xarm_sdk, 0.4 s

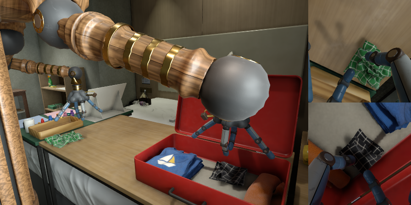R 547 -528 132, 1 4 -100, 100 6 1, 33, tips 0 -26 179, 146 0 157, 0 26 179, -146 0 157. L 444 383 138, 0 0 -100, -18 -98 0, 40, tips 0 30 179, 140 0 163, 0 -30 178, -146 0 157. Base. Camera -184 -768 502, 75 63 -23, 64 -77 -4
right.set_servo_cartesian([546.6, -528.1, 132.3, 179.6, -2.5, 93.4])
right.set_gripper_position(142)
right.move_thumb(0.0, -26.3, 179.0)
right.move_index(146.3, -0.1, 157.1)
right.move_middle(-0.2, 25.8, 178.8)
right.move_ring(-146.1, 0.0, 157.5)
left.set_servo_cartesian([443.8, 382.8, 137.8, 180.0, 0.2, -10.5])
left.set_gripper_position(172)
left.move_thumb(0.0, 29.6, 179.1)
left.move_index(139.9, -0.1, 162.8)
left.move_middle(0.0, -29.5, 178.4)
left.move_ring(-146.1, 0.0, 157.3)
base.move(0.0, 0.0, 0.0)

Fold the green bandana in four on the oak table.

right.set_servo_cartesian([515.4, -513.5, 159.7, 179.9, -0.6, 95.5])
right.set_gripper_position(143)
right.move_thumb(0.0, -26.8, 179.1)
right.move_index(146.1, -0.1, 157.2)
right.move_middle(-0.6, 26.6, 179.0)
right.move_ring(-145.8, 0.0, 157.5)
left.set_servo_cartesian([443.7, 382.8, 137.9, 179.9, 0.2, -10.5])
left.set_gripper_position(175)
left.move_thumb(0.0, 29.3, 178.9)
left.move_index(145.6, -0.1, 157.2)
left.move_middle(0.0, -29.9, 178.6)
left.move_ring(-145.9, 0.0, 157.9)
